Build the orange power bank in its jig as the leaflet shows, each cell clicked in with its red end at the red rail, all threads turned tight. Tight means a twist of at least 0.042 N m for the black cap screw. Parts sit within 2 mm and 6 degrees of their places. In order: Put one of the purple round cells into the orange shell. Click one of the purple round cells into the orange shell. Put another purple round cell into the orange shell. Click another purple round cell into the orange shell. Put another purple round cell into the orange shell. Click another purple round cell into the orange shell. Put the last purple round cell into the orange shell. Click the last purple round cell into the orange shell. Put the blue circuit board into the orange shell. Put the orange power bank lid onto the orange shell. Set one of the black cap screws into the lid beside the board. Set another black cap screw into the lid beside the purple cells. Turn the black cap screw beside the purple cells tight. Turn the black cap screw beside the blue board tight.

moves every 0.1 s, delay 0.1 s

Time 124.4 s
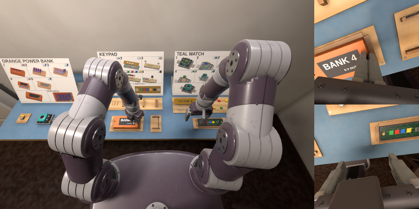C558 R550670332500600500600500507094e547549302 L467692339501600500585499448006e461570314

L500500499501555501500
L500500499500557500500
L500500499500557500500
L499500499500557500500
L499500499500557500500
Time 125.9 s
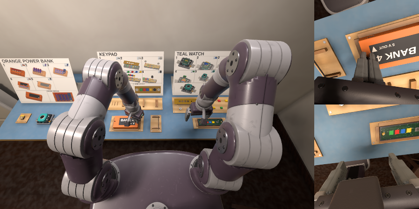C558 R550670332500600500600500507094e547549302 L466692339500600500415501553006e461571314

L499500499500557500500
L499500499500557501500
L499500499501557501500
L499500499501557500500
L499500499500557500500
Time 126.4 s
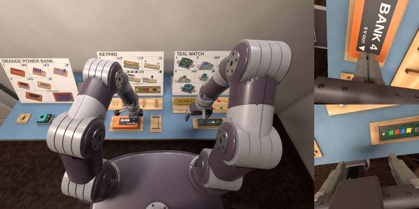C558 R550670332500600500600500507094e547549302 L466692339500600500507500600006e461571314

L499500499500557501500
L499500499501557501500
L499500499501557500500
L499500499500553500500
L499500499500533500500
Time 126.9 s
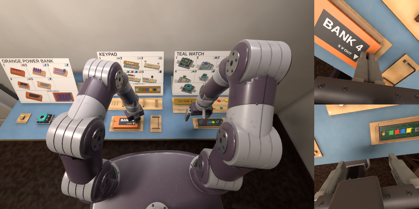C558 R550670332500600500600500507094e547549302 L466692339500600500592500540006e461571314

hold
hold
hold
L499499499500500500510
hold
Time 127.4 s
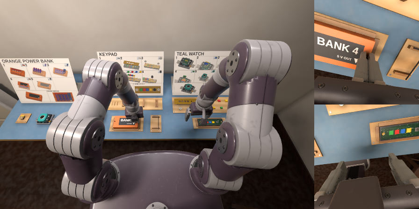C558 R550670332500600500600500507094e547549302 L466692339501600500599499512006e461571314

hold
L500500499
L500500499500487500500
L500499499500464500500
L500499499500448500500
